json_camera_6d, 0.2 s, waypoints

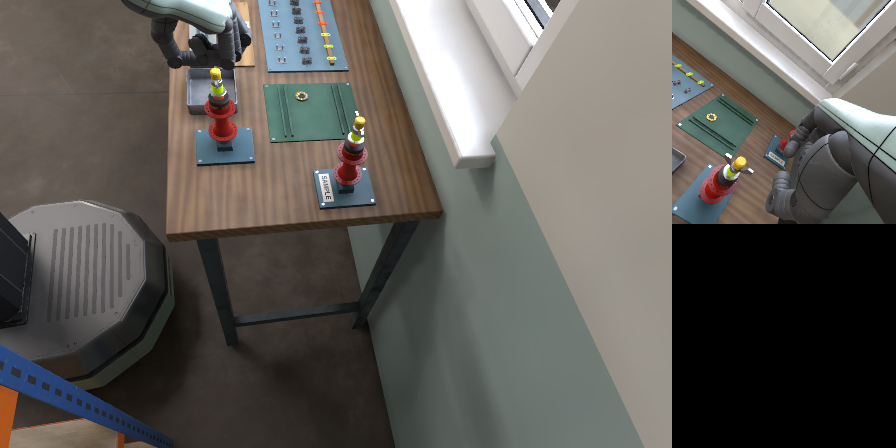R -186 -234 650, -5 51 86, 98 -14 14, 11, tips 22 34 128, 24 76 130, 8 52 89, -13 48 79. Base. Camera 1467, 13 -52 -85
{"arm": {"position": [-0.186, -0.234, 0.650], "rotation": [-0.189, -0.847, 0.497, 0.981, -0.140, 0.136], "gripper": 0.011, "thumb": [0.022, 0.034, 0.128], "index": [0.024, 0.076, 0.130], "middle": [0.008, 0.052, 0.089], "ring": [-0.013, 0.048, 0.079]}, "base": [0.000, 0.000, 0.000]}

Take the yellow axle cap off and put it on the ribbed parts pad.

{"arm": {"position": [-0.187, -0.246, 0.669], "rotation": [-0.190, -0.850, 0.491, 0.981, -0.139, 0.139], "gripper": 0.013, "thumb": [0.022, 0.034, 0.129], "index": [0.023, 0.079, 0.131], "middle": [0.008, 0.052, 0.090], "ring": [-0.013, 0.048, 0.080]}, "base": [0.000, 0.000, 0.000]}
